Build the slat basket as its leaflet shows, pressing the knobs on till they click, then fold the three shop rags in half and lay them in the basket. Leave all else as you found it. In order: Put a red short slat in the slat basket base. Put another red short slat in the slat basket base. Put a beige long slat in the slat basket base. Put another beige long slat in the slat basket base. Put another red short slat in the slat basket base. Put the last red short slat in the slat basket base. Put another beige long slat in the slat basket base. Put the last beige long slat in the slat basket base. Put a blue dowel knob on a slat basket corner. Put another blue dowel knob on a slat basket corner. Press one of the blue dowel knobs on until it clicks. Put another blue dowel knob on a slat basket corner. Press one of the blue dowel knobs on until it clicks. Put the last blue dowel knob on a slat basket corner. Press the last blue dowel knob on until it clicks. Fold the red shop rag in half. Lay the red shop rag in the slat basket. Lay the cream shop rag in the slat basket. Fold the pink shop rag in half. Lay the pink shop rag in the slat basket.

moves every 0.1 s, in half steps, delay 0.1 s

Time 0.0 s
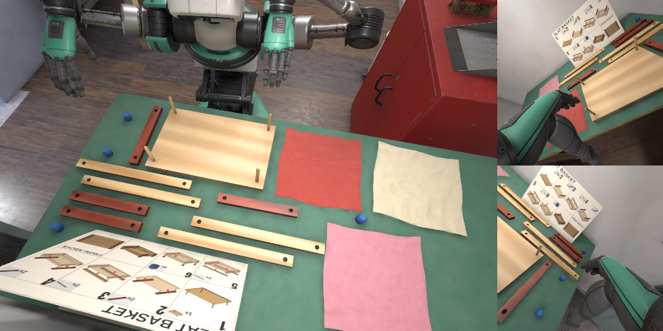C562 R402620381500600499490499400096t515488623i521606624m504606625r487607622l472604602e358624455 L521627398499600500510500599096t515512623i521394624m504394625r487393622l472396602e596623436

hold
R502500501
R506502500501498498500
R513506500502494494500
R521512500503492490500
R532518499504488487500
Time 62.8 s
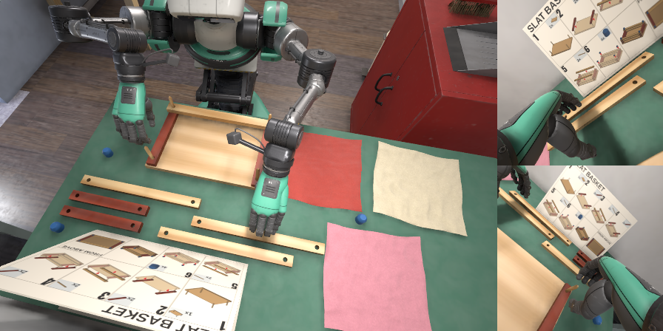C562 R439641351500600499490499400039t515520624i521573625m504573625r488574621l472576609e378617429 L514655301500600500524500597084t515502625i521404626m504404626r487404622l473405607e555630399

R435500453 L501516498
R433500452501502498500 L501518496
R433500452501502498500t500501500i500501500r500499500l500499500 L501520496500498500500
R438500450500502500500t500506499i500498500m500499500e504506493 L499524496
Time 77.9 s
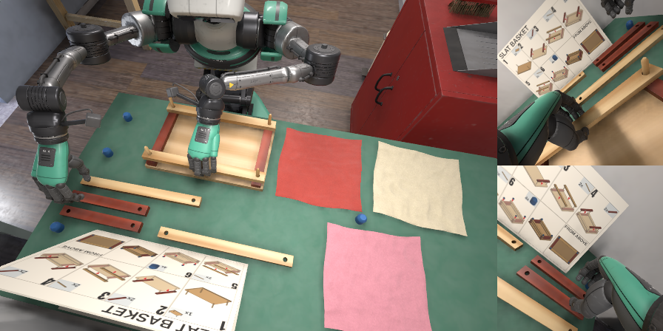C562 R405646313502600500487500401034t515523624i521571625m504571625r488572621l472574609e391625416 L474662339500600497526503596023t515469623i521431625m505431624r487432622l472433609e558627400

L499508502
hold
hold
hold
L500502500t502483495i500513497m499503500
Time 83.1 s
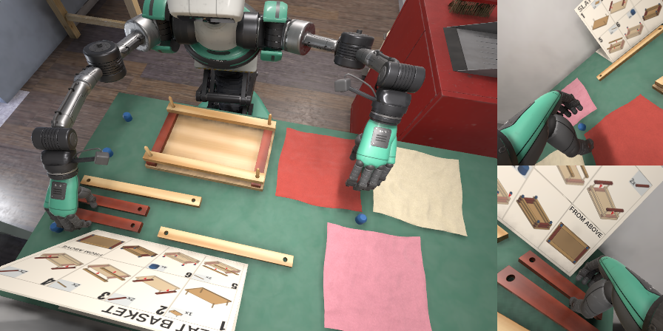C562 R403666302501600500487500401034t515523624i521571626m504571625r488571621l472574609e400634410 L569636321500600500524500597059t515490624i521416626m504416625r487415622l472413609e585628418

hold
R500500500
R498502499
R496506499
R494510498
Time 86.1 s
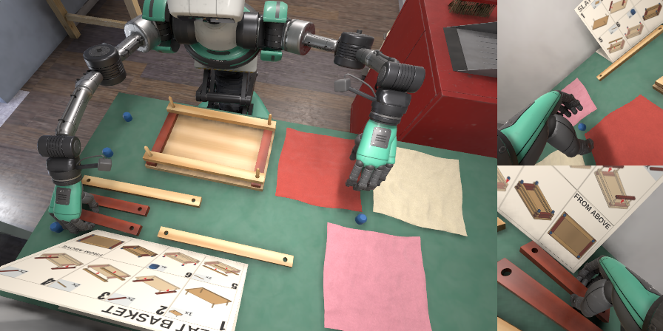C562 R401672302501600500488500401022t516528624i521566625m504565625r487563622l472563609e399637410 L569636321500600500524500597059t515490624i521416626m504416625r487415622l472413609e585628418

hold
Rm500493498r501496499
hold
R499494502
R499490502
R501484502
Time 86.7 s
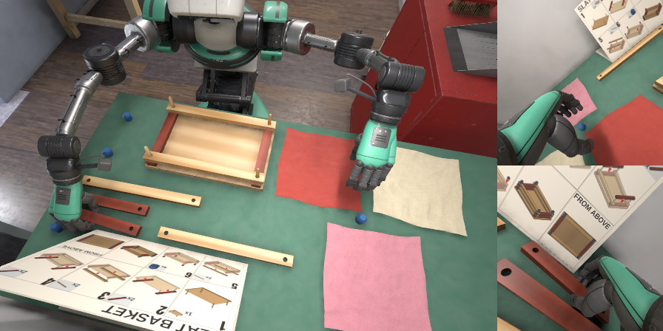C562 R401672302501600500488500401022t516528624i520566625m504564625r488562621l472562609e398637410 L569636321500600500524500597059t515490624i521416626m504416625r487415622l472413609e585628418

R503478505
R501470509500498500500
R502464513500496500500e488476511
R505458518500494500500
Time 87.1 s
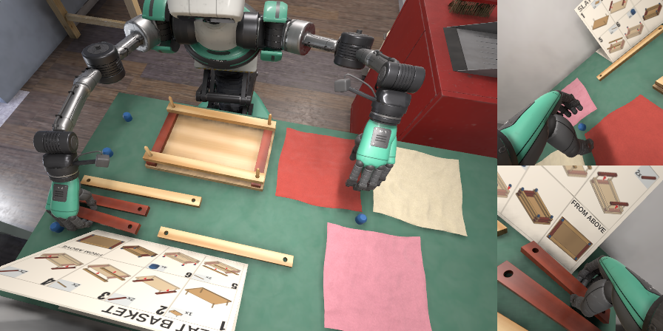C562 R401668303501600500488500401022t516528624i520566625m504564625r488562621l472562609e398635410 L569637321500600500524500597059t515490624i521416626m504416625r487415622l472413609e585628418

R507452525500490500500t500526491i500484495
R511452533501488498500
R512448535501486498500
R514444538501484498500
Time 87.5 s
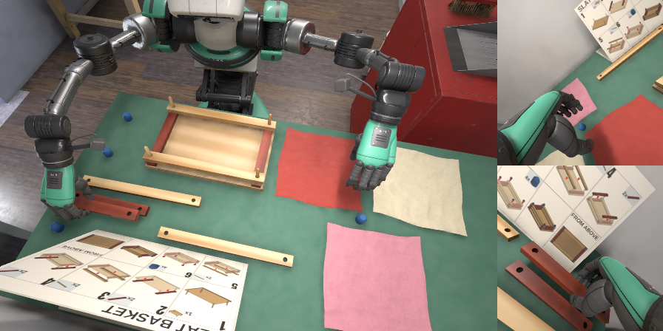C562 R403659308501600500494500400022t516528624i521566625m504564625r488562621l472562609e393630414 L569636321500600500524500597059t515490624i521416626m504416625r487415622l472413609e585628418

R515446540500482500500
R515450540500482500500
R517456541500480500500
R519464539500476500500
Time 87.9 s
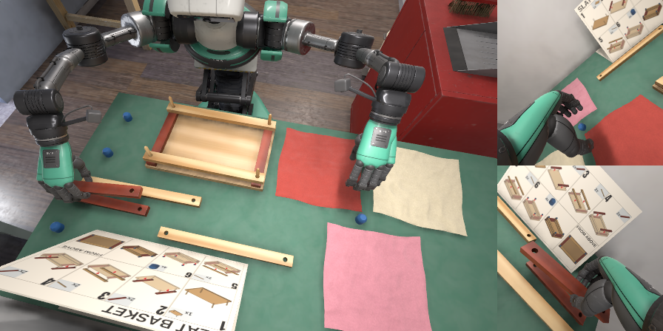C562 R406648316501600499507499400022t516528624i521566625m504564625r488562621l472562609e386627418 L569636321500600500524500597059t515490624i521416626m504416625r487415622l472413609e585628418

R521474540502472499500t499526491
R524484539502470499500
R528492540500468500500e476502518
R529498540500466500500e475502520
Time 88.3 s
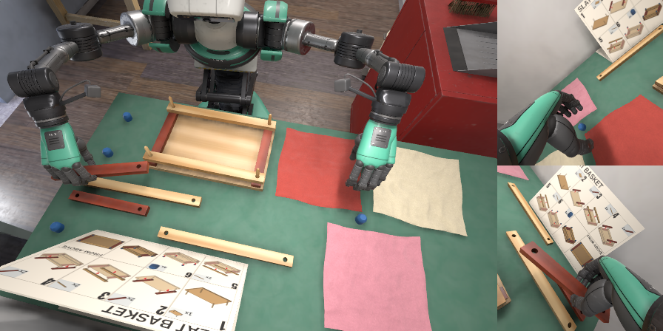C562 R410642324501600500526499403022t516528624i521566625m504564625r488562622l472562609e381626422 L569636321500600500524500597059t515490624i521416626m504416625r487415622l472413609e585628418

R529498540501466498500
R530498538501466498500
R530496538500464500500
R529498540502464501500
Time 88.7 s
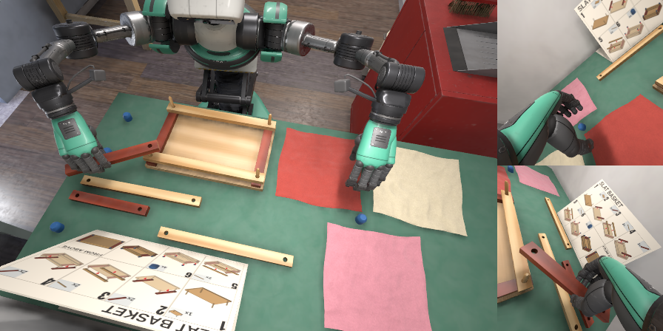C562 R416642332501600499548499412022t516528624i521566625m504564625r488562622l472562609e377628425 L569637321500600500524500597059t515490624i521416626m504416625r487415622l472413609e585629417

R529500540502464501500
R530500538501466498500
R529498540501466498500
R529498540500466500500
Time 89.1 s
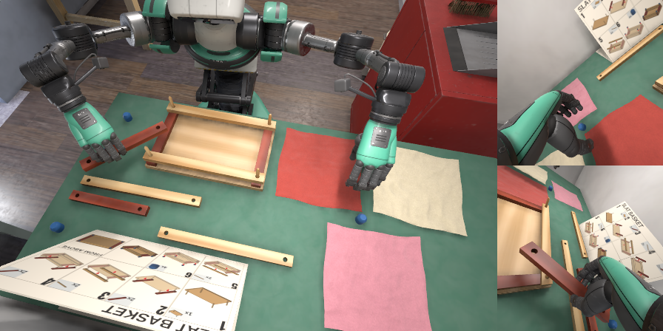C562 R422642340500600499569499428022t516528624i521566625m504564625r488562622l472562609e375630426 L569636321500600500524500597059t515490624i521416626m504416625r487415622l472413609e585629417

R529498540500464500500
R529498540502464501500e500502500
R529498540502464501500
R532498539500464500500
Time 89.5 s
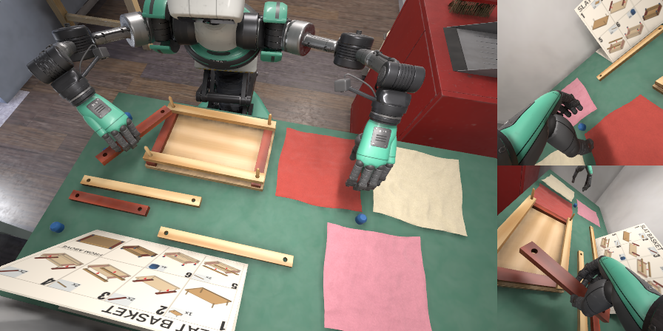C562 R428642349500600499585499447022t516528624i521566625m504564625r488562622l472562609e374631427 L569637321500600500524500597059t515490624i521416626m504416625r487415622l472413609e585629417

R530500538500466500500
R530498538500466500500
R528500538502468501500
R525502535502470499500t498525491r500495498
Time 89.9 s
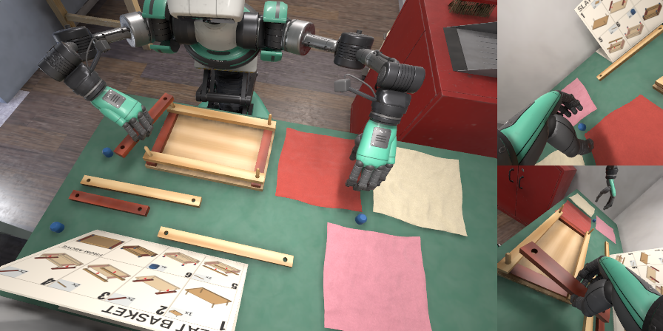C562 R434642357500600498595500470022t516528624i521566625m504564625r488562622l472562609e374632426 L569637321500600500524500597059t515490624i521416626m504416625r487415622l472413609e585628418

R520506529501474498500e500500500
R514508521500480500500
R510508516500488500500
R505510510502494501500
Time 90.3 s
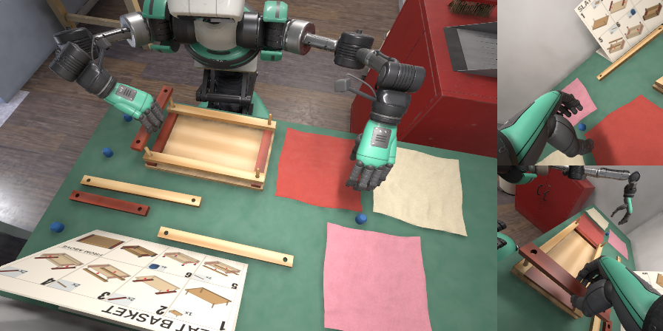C562 R439643363500600498599500489022t515528624i521565625m504564625r487562621l472562609e375633425 L569636321500600499524501597059t515490624i521416626m504416625r487415622l472413609e585628418

R503508505
R502506501
R500504500
hold
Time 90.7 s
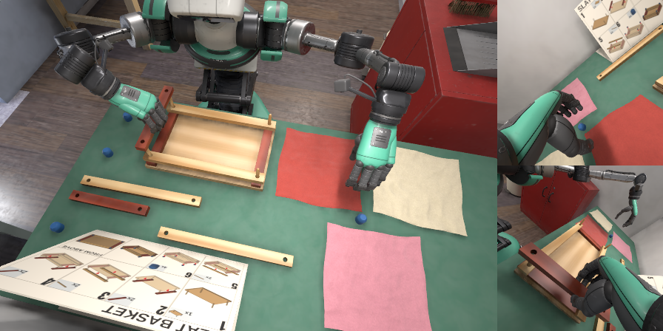C562 R440645364500600499600500491022t515528624i521565625m504564625r487563621l472562609e374634425 L569637321500600500524500597059t515490624i521416626m504416625r487415622l472413609e585628418

hold
hold
R499500502
R499502502
R499506502500502500500
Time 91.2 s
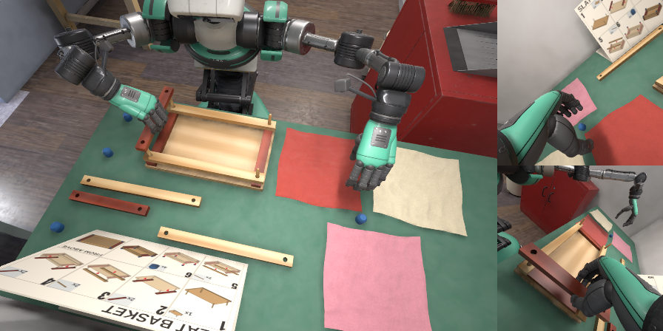C562 R440645364500600499600500491022t515528624i521565625m504564625r487563621l472562609e374634425 L569636321500600500524500597059t515490624i521416626m504416625r487415622l472413609e585628418

R499510502500504500500
R499512502
R502512501
R502512501
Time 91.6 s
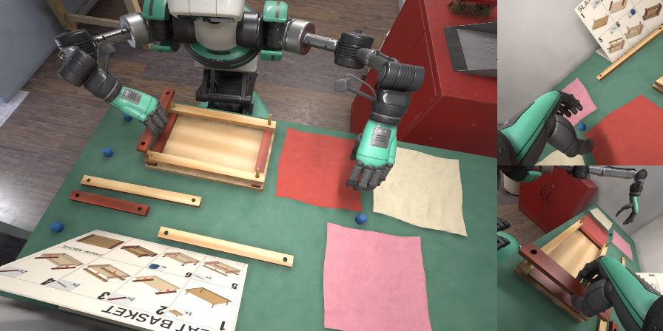C562 R439648364500600499599500490022t515528624i521565625m504564625r487563621l472562609e373635426 L569636321500600500524500597059t515490624i521416626m504416625r487415622l472413609e585628418

R499514502
R499514502
R499514502
R500512500
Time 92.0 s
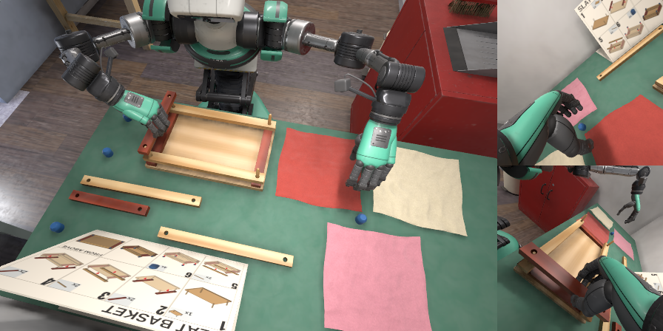C562 R440651364500600499599500489022t515528624i521565625m504564625r487562621l472562609e373636426 L569636321500600500524500597059t515490624i521416626m504416625r487415622l472413609e585628418

R500508500
R499504502
R499500502
hold
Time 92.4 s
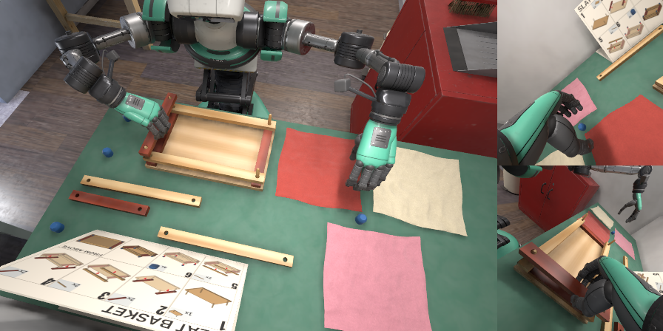C562 R440652364500600499599500489022t515528624i521565625m504564625r487562621l472562609e372637427 L569636321500600500524500597059t515490624i521416626m504416625r487415622l472413609e585628418

hold
R500500500t500525492m501492497
R499504502
R499510502
R499514502
R499516502
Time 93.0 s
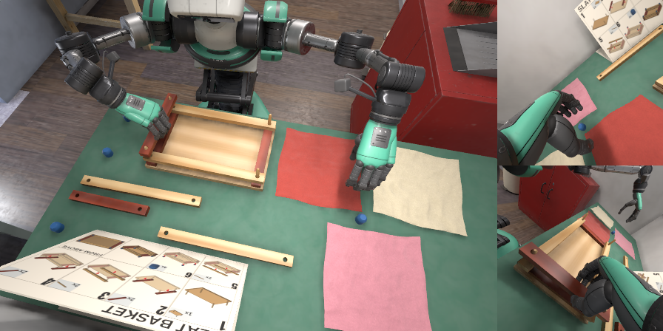C562 R440653364500600499599500489022t515527624i521565625m504564625r487562621l472562609e372638427 L569636321500600500524500597059t515490624i521416626m504416625r487415622l472413609e585628418

R499518502
R499518502
R499516502
R499510502
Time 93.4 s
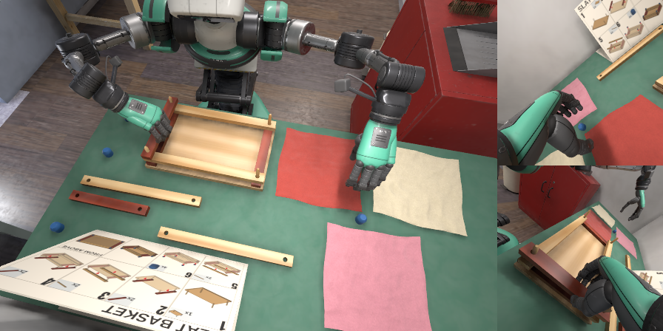C562 R440657364500600499599500489022t515527624i521565625m504564625r487562621l472562609e371640427 L569637321500600500524500597059t515490624i521416626m504416625r487415622l472413609e585628418

R499506502
hold
hold
Rt500520494i500489497m500494498r501496499
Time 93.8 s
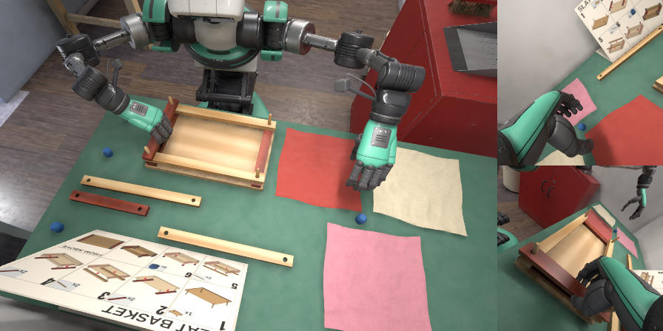C562 R440659364500600499599500489023t515527624i521565625m504564625r487562621l472562609e371640428 L569637321500600500524500597059t515490624i521416626m504416625r487415622l472413609e585628418

Rt500507498i500496499m500498499r500499500
Rt500499500i500501500m500501500r500501500l500501500
Rt500499500i500501500m500501500r500501500l500502500
Rt500498500i500502500m500502500r500502500l500503500
Rt500498500i500502500m500502500r500503500l500503500
Rt500494500i500506500m500506500r500507500l500507500
Rt500496500i500506500m500506500r500508500l500511500
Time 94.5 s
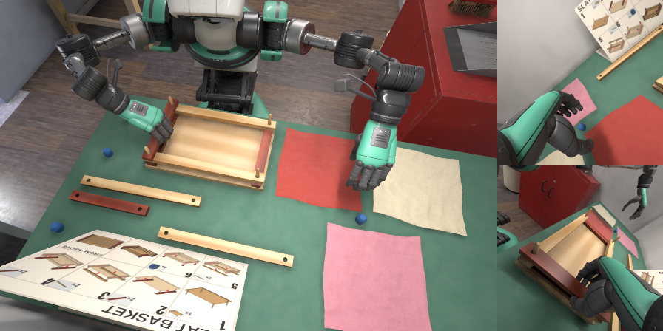C562 R440659364500600499599500489028t515524624i521568625m504567625r487565621l472565609e371640428 L569636321500600500524500597059t515490624i521416626m504416625r487415622l472413609e585628418

Ri500503500
Rr500503500
hold
hold
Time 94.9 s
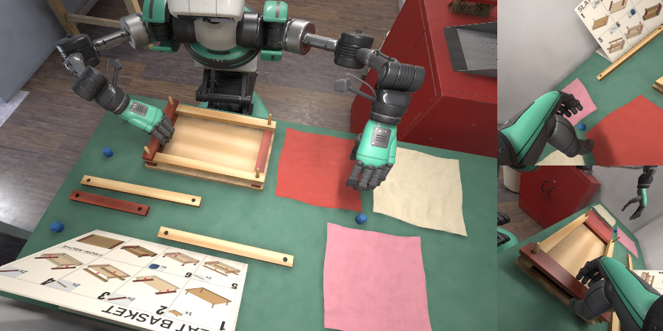C562 R440659364500600499599500489037t515520624i521573625m504572625r487573622l472576609e371640428 L569636321500600500524500597059t515490624i521416626m504416625r487415622l472413609e585628418

R500494500
R500488500t500501500
R500476500
R500466500
R500454500e511476493
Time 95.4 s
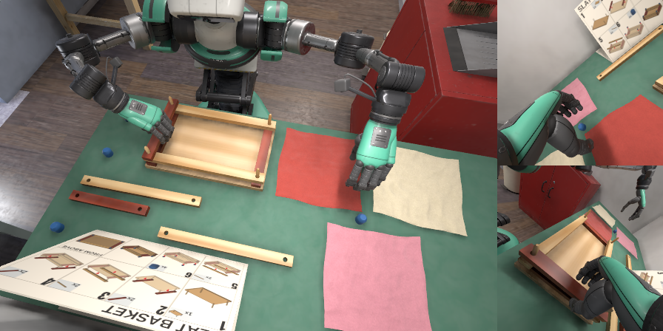C562 R440657364500600499599500490037t515521624i521573625m504572625r487573622l472576609e371640427 L569636321500600500524500597059t515490624i521416626m504416625r487415622l472413609e585628418

R500450500e509474497
R497450497500504500500e509476497
R494456492501510498500e510476495
R490466486500516500500e507482496
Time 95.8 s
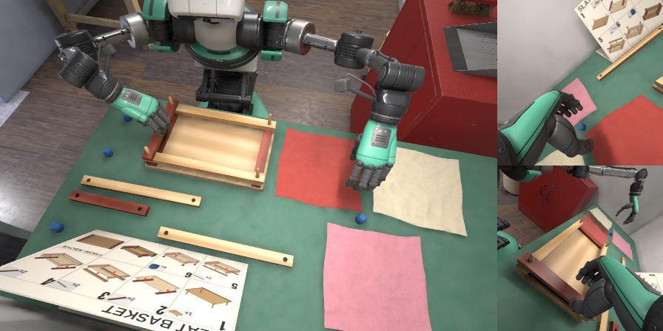C562 R439647364500600499599500489037t515521624i521573625m504572625r487573622l472576609e373635426 L569636321500600500524500597059t515490624i521416626m504416625r487415622l472413609e585628418

R486478479500522500500l500499500e501488502
R481488473500528500500
R478496468500532500500
R476500468500536500500
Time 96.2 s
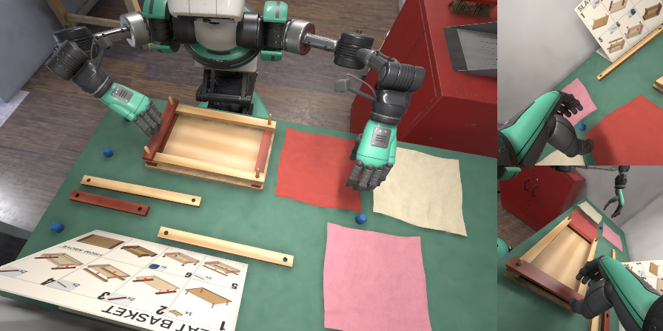C562 R437642360500600499597499474037t515521624i521573625m504572625r487573622l472575609e374632426 L569637321500600500524500597059t515490624i521416626m504416625r487415622l472413609e585628418

R477502466500536500500
R475500465500536500500
R475500465498536501500
R476500468498536501500
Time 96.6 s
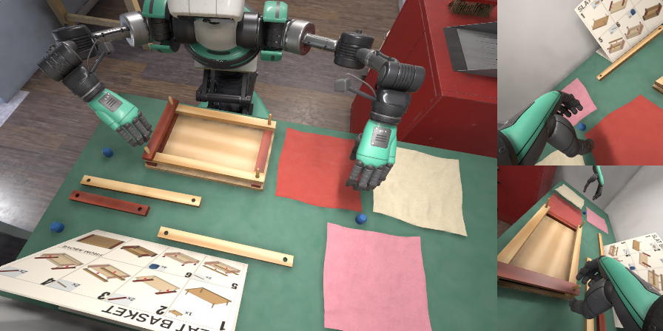C562 R432642352501600500587499450037t515521624i521573625m504572625r487573622l472575609e373631427 L569636321500600500524500597059t515490624i521416626m504416625r487415622l472413609e585628418

R476502468500536500500
R475502465500536500500e501488502
R475502465500536500500
R477500466498536499500
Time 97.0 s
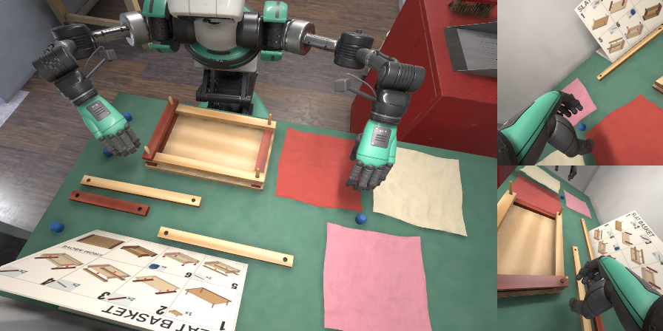C562 R427642345501600500571500429037t515521624i521573625m504572625r487573622l472575609e373630428 L569636321500600500524500597059t515490624i521416626m504416625r487415622l472413609e585628418

R477500466498536501500
R477500466499536502500
R476500468500536500500t500501500
R476500468500536500500i500499500
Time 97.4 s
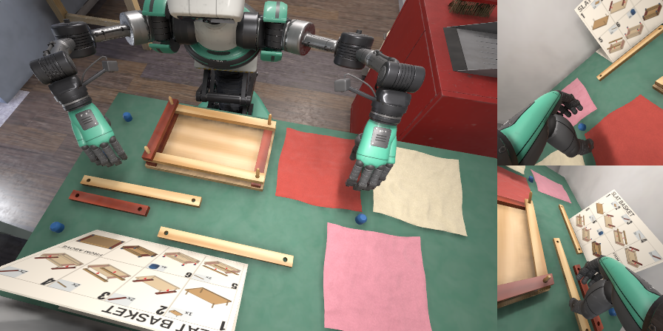C562 R422643338501600500550500414037t515521624i521573625m504572625r487573622l472575609e375628427 L569636321500600500524500597059t515490624i521416626m504416625r487415622l472413609e585628418

R475502465499536502500
R475500465499536502500
R477500466498536501500e515486492
R476500468498536499500e519484491
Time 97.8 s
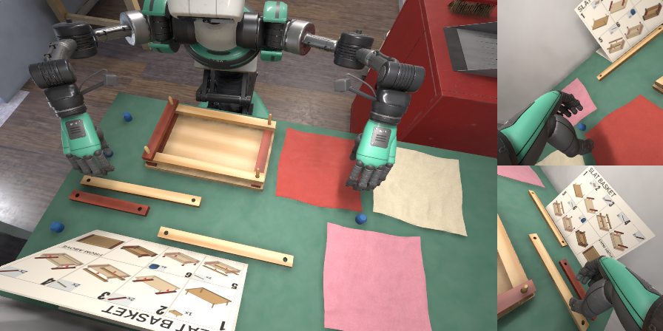C562 R417643330501600500526500403035t515522624i521572625m504572625r487573622l472575609e378627425 L569636321500600500524500597059t515490624i521416626m504416625r487415622l472413609e585628418

R476500468498536499500
R479506466500532500500
R481512467499528502500
R484520470499522502500
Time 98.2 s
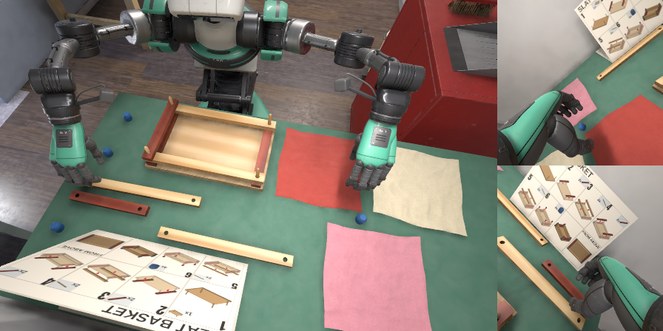C562 R412644323502600500501500400035t515522624i521572625m504572625r487573622l472575609e382624422 L569636321500600499524501597059t515490624i521416626m504416625r487415622l472413609e585628418

R487528473499514502500
R491540474500508500500
R497546476
R498548479
